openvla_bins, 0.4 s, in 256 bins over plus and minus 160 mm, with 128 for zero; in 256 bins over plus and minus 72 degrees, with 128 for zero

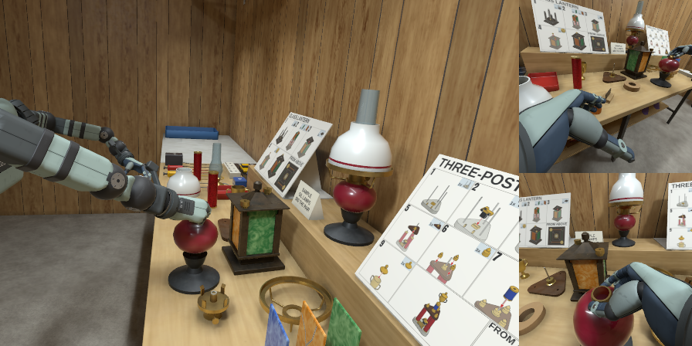R -155 105 848, -6 40 91, 100 5 4, 17, tips 13 18 104, 13 57 105, 5 38 53, -9 37 47. L -486 27 1326, 6 76 -64, -99 -4 -13, 81, tips 13 10 103, 18 -89 104, 3 -90 105, -11 -90 102. Base. Camera 502, 8 -97 -25

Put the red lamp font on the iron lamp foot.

128 135 130 128 128 128 3 128 128 128 128 128 128 128 128 128 128 128 128 128 128 128 128 128 128 255 128 128 128 128 128 128 128 128 128 128 128 128 128 128 128
